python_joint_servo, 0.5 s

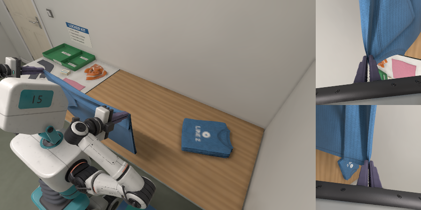R joints 158 63 -72 124 -73 106 -27, 315 -255 516, 88 3 -48, 48 1 88, 3. L joints 158 79 -70 118 -77 113 -49, 301 380 517, 88 2 -48, -48 -1 -88, 6. Torso joints 294. Base. Camera -64 -680 1129, 60 39 -70, 56 -83 2
right.servo_j([2.754, 1.097, -1.259, 2.156, -1.281, 1.852, -0.469])
right.gripper.move(0.003)
left.servo_j([2.755, 1.383, -1.230, 2.056, -1.349, 1.971, -0.847])
left.gripper.move(0.006)
torso.move(0.294)
base.move(0.000, 0.000, 0.000)

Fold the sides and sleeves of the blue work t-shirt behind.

right.servo_j([2.799, 1.095, -1.215, 2.169, -1.214, 1.904, -0.430])
right.gripper.move(0.001)
left.servo_j([2.908, 1.399, -1.306, 2.069, -1.281, 2.011, -0.824])
left.gripper.move(0.008)
